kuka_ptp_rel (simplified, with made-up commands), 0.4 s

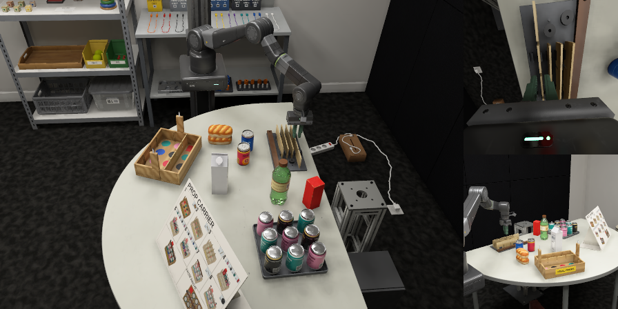R joints -37 74 33 0 73 41, 681 387 103, 0 0 -100, -7 -100 0, 14. Torso joints 478. Base. Camera 2029 -117 1184, -75 11 -65, 13 99 2

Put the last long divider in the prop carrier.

PTP_REL {A1 0.06, A2 2.63, A3 0.22, A4 0.10, A5 -3.01, A6 -0.09}
